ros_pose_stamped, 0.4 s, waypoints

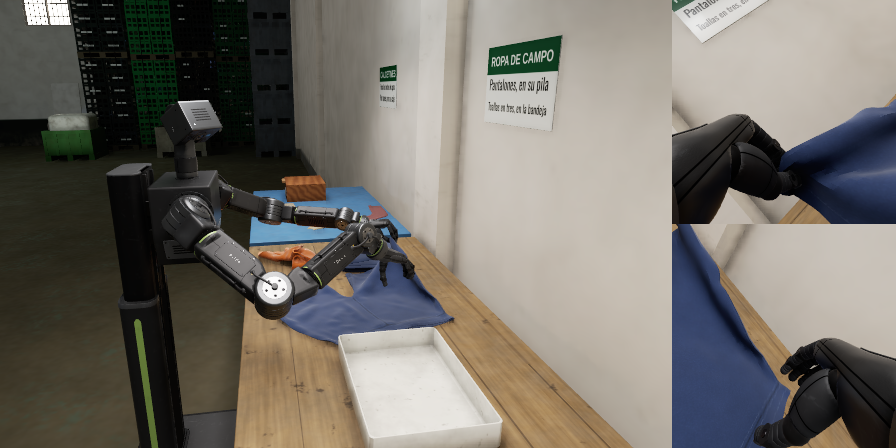R 643 -187 930, 17 6 -98, 94 29 17, 59, tips 13 3 104, 17 75 105, 3 75 105, -10 76 102, -23 75 92. L 743 188 922, 61 -22 -76, -72 26 -65, 0, tips 14 -30 105, 18 -42 105, 4 -42 106, -10 -39 102, -23 -40 91. Base. Camera 277 -1434 1470, 15 95 -28, 99 -16 -1
right_pose: {position: {x: 0.6425, y: -0.1869, z: 0.9305}, orientation: {x: 0.593, y: 0.801, z: 0.072, w: 0.050}}
right_gripper: {position: 0.0595}
right_thumb: {thumb_x: 0.0126, thumb_y: 0.0031, thumb_z: 0.1042}
right_index: {index_x: 0.0174, index_y: 0.0750, index_z: 0.1047}
right_middle: {middle_x: 0.0034, middle_y: 0.0754, middle_z: 0.1049}
right_ring: {ring_x: -0.0103, ring_y: 0.0758, ring_z: 0.1019}
right_little: {little_x: -0.0227, little_y: 0.0746, little_z: 0.0917}
left_pose: {position: {x: 0.7428, y: 0.1882, z: 0.9218}, orientation: {x: -0.539, y: 0.769, z: -0.282, w: 0.198}}
left_gripper: {position: 0.0000}
left_thumb: {thumb_x: 0.0135, thumb_y: -0.0304, thumb_z: 0.1050}
left_index: {index_x: 0.0178, index_y: -0.0419, index_z: 0.1054}
left_middle: {middle_x: 0.0042, middle_y: -0.0419, middle_z: 0.1060}
left_ring: {ring_x: -0.0104, ring_y: -0.0385, ring_z: 0.1025}
left_little: {little_x: -0.0228, little_y: -0.0402, little_z: 0.0913}
base: {forward: 0.0000, left: 0.0000, turn_left: 0.000}

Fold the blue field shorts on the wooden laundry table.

right_pose: {position: {x: 0.6672, y: -0.2214, z: 0.9221}, orientation: {x: 0.640, y: 0.764, z: 0.065, w: 0.056}}
right_thumb: {thumb_x: 0.0127, thumb_y: 0.0032, thumb_z: 0.1042}
right_index: {index_x: 0.0173, index_y: 0.0752, index_z: 0.1047}
right_middle: {middle_x: 0.0035, middle_y: 0.0756, middle_z: 0.1049}
right_little: {little_x: -0.0233, little_y: 0.0776, little_z: 0.0905}
left_pose: {position: {x: 0.7427, y: 0.1885, z: 0.9219}, orientation: {x: -0.538, y: 0.769, z: -0.282, w: 0.198}}
left_thumb: {thumb_x: 0.0172, thumb_y: -0.0648, thumb_z: 0.0865}
left_index: {index_x: 0.0152, index_y: -0.0212, index_z: 0.0951}
left_middle: {middle_x: 0.0042, middle_y: -0.0316, middle_z: 0.1002}
left_ring: {ring_x: -0.0104, ring_y: -0.0385, ring_z: 0.1024}
left_little: {little_x: -0.0226, little_y: -0.0401, little_z: 0.0912}
base: {forward: -0.0002, left: -0.0002, turn_left: 0.000}
